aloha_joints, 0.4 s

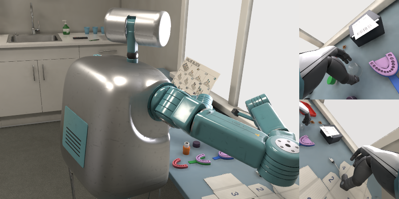R joints 57 76 -50 132 53 -74 55, 450 -309 164, 0 0 -100, 100 0 0, 35, tips 15 12 111, 15 82 112, 6 44 74. L joints 59 6 -66 85 14 -89 69, 548 -6 41, 0 0 -100, -100 -9 0, 57, tips 15 -11 124, 24 -82 125, 6 -83 125. Torso joints 285. Base. Camera -468 -840 716, 56 75 -36, 81 -58 3
[1.027, 0.101, -1.154, 1.487, 0.240, -1.545, 1.199, 0.59, 0.015, -0.011, 0.124, 0.024, -0.082, 0.125, 0.006, -0.083, 0.125, 0.997, 1.324, -0.876, 2.307, 0.928, -1.285, 0.967, 0.37, 0.015, 0.012, 0.111, 0.015, 0.082, 0.112, 0.006, 0.044, 0.074, 0.285, 0.000, 0.000, 0.000]

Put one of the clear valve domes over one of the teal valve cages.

[1.006, 0.099, -1.164, 1.461, 0.219, -1.508, 1.205, 0.59, 0.015, -0.011, 0.124, 0.024, -0.083, 0.125, 0.006, -0.083, 0.125, 0.997, 1.325, -0.876, 2.307, 0.928, -1.285, 0.967, 0.36, 0.015, 0.013, 0.111, 0.015, 0.082, 0.112, 0.006, 0.044, 0.073, 0.285, 0.000, 0.000, 0.000]
